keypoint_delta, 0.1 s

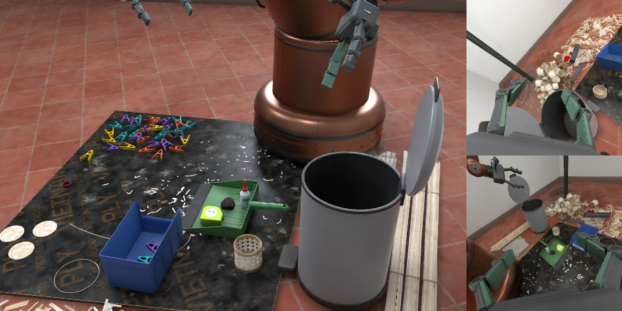R -216 454 1460, 48 54 -69, -82 -1 -58, 138. L 221 454 1003, -40 50 -77, -30 72 62, 89. Camera 1055, -2 56 83, 100 4 0

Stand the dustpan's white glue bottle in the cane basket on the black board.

R500501500499499500499500500 L464504470542497476457503524
